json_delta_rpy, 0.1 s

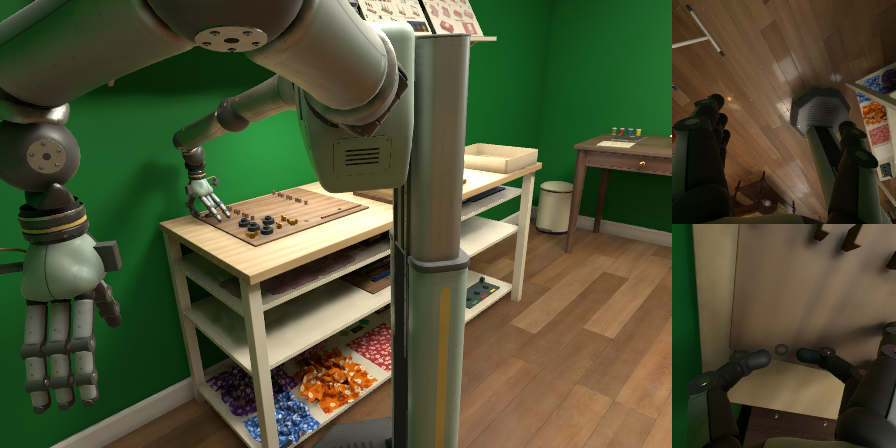R 475 -727 8, 1 2 -100, -81 58 0, 26, tips 0 -23 129, 23 103 129, 0 21 130, -23 102 129. L 427 368 204, 0 0 -100, 0 -100 0, 126, tips 0 76 145, 23 -74 147, 0 -74 147, -23 -74 147. Base. Camera 192 837 503, -12 -93 -34, -99 15 -5

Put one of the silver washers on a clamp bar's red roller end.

{"right": {"grip": 0.14, "thumb": {"thumb_x": 0.0, "thumb_y": 1.0, "thumb_z": 0.0}, "middle": {"middle_x": 0.0, "middle_y": -2.1, "middle_z": -0.2}}}
